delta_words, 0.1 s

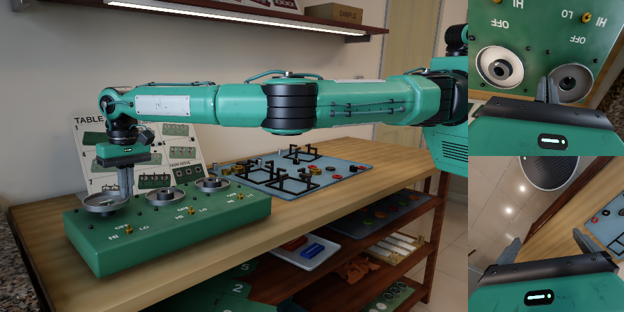R 775 86 1220, 1 100 0, -100 1 -8, 110. L -251 278 747, -1 100 -1, -77 -1 -64, 2. Base. Camera 381, 0 24 97, 100 0 0

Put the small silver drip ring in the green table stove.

R right 0 tipaway 0 L down 5 near 1 tipaway 0 close 2 B500500500
